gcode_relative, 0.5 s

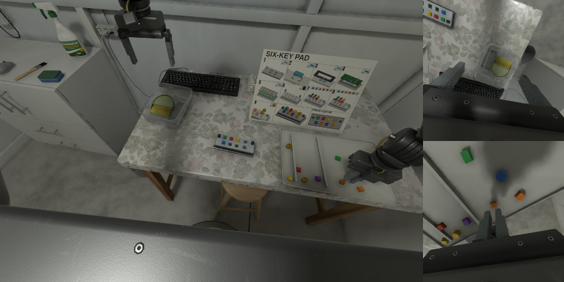R 377 -457 57, 0 0 -100, -42 -91 0, 9. L 588 235 325, 0 0 -100, 0 100 0, 110. Base. Camera 121 7 602, 56 5 -83, 10 -100 0

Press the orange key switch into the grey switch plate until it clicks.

T1 G91 G1 X0.1 Y-0.3 Z-23.3 A-0.5 B0.0 C0.0 S9.7
